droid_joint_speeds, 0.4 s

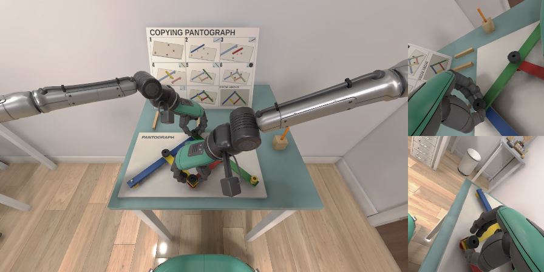R joints 120 32 -126 124 85 -24 8, 355 32 59, 0 -1 -100, 13 99 -1, 30, tips 15 25 124, 24 69 125, 7 70 125, -10 40 64, -21 39 59. L joints 93 41 -96 96 93 -44 -15, 525 35 57, -1 0 -100, -39 92 1, 15, tips 16 -32 123, 24 -63 125, 5 -62 124, -10 -41 58, -22 -41 52. Torso joints 209. Base. Head 0 40. Camera 155 1 473, 64 0 -77, 0 -100 0

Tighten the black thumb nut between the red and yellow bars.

[-0.59, 0.01, 0.62, -0.50, 1.15, -0.87, -2.26, 0.69, 0.000, 0.000, 0.000, 0.000, 0.000, 0.000, 0.000, 0.000, 0.000, 0.000, 0.000, 0.000, 0.000, 0.000, 0.000, -0.19, -0.39, 0.32, -0.78, 0.81, -0.91, -2.00, 0.99, 0.000, 0.010, 0.002, -0.001, -0.004, 0.003, 0.002, -0.005, 0.002, -0.002, -0.006, -0.005, -0.001, -0.003, -0.002, 0.001, 0.000, 0.000, 0.000, 0.00, 0.00]
